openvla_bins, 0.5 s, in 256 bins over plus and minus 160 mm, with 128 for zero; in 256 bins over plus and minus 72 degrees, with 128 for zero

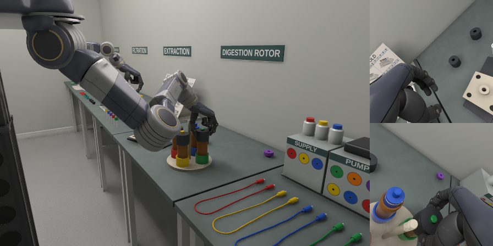R 69 38 1000, 1 96 29, 93 -11 35, 45, tips 14 17 124, 24 77 125, 6 77 125, -10 41 57, -22 42 52. L -265 -172 1318, 1 96 29, -93 11 -34, 23, tips 15 -28 124, 24 -66 125, 6 -66 125, -10 -40 66, -22 -39 60. Base. Camera 1245, -1 -96 -29

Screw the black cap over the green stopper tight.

128 123 127 129 182 144 122 126 112 131 129 137 129 128 135 129 128 128 128 128 128 128 128 128 129 128 128 128 61 128 128 128 128 128 128 128 128 128 128 128 128 128 128 128 128 128 128
